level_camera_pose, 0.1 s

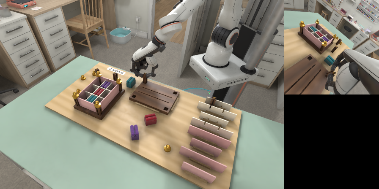R 20 569 710, 13 99 -10, -95 15 28, 4, tips 27 48 155, 26 83 157, 9 64 89, -14 61 80, -30 57 78. Camera 632, 1 70 71, 100 -1 0
R505642428513599490405515528004t500500500i500500500m500500500r500500500l500500500

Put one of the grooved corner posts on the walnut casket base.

R504641428517597485404520519000t499510495i502491495l501500501
